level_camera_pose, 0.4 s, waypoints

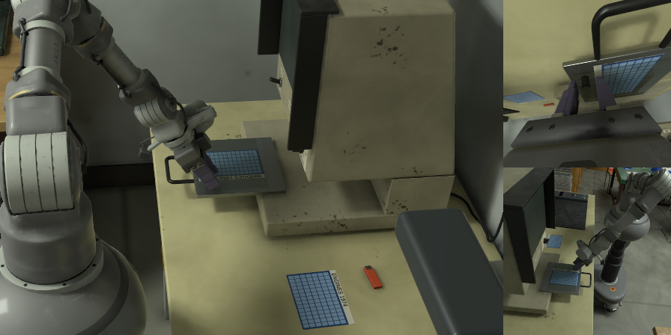R -29 1152 1427, 52 85 8, -16 0 99, 35. Camera 1999, 3 62 79, 100 -5 0
R493788607552585508484500599035

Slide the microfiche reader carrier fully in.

R486783607553585508484500599035
